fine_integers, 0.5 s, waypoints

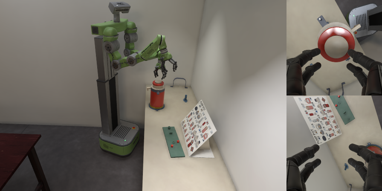R 639 -225 527, 41 -1 -91, -91 7 -41, 64, tips 19 -40 146, 18 40 146, -18 40 146, -18 -40 146. L 483 25 341, 0 1 -100, -96 27 0, 59, tips 18 37 147, 18 -38 147, -18 -39 147, -18 38 147. Base. Camera 960 -1622 1086, -32 81 -49, 93 38 2
63934,-22465,52679,-19196,20601,-4222,6394,1898,-3981,14646,1842,4013,14619,-1842,3980,14621,-1842,-4005,14622,48310,2510,34073,-18976,24965,160,5882,1810,3669,14679,1842,-3813,14674,-1842,-3864,14699,-1842,3782,14673,0,0,0

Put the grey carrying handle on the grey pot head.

64057,-22434,52622,-19199,20602,-4231,6419,1897,-3996,14646,1842,3995,14622,-1842,4003,14620,-1842,-4122,14622,55210,12121,32554,-16013,27310,1038,3181,1810,2161,14582,1842,-2104,14531,-1842,-2123,14559,-1842,2118,14529,-3,10,2
